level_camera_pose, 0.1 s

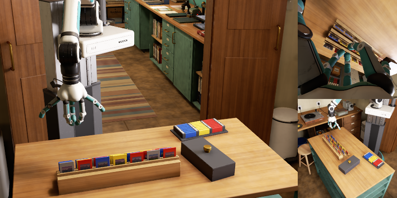R -272 638 1360, 0 100 0, 100 0 -4, 152, tips 0 -119 127, 14 -5 146, 69 95 129, -10 13 147, -15 -5 147. Base. Camera 858, 0 38 93, 100 0 0
R432660590500600500600500496152t500500500i500500500m500500500r500500500l500500500 B500500500

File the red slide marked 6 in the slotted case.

R438668577500600500600500496152
